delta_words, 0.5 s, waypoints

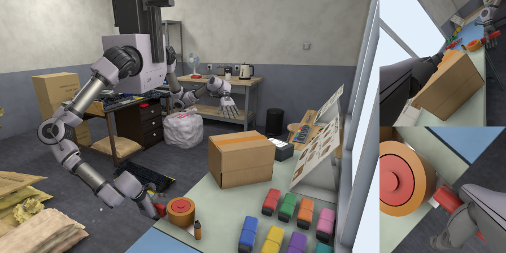R -128 642 792, 55 40 73, -4 89 -46, 52, tips 15 13 124, 24 80 125, 5 80 125, -14 81 122, -35 80 109. L 184 425 1216, 1 96 -27, -4 27 96, 29, tips 55 -104 74, 30 -144 97, 5 -154 102, -20 -145 98, -44 -122 86. Base. Camera 646, -1 35 94, 100 3 0

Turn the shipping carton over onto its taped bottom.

R left 67 up 56 near 99 tipaway 1 cw 2 open 1t500500500i500500500m500500500r500500500l500500500 L left 1 up 1 near 2 ccw 2 tipleft 2 close 1t500499500i500500500m500500500r500500500l500501500 B500500500
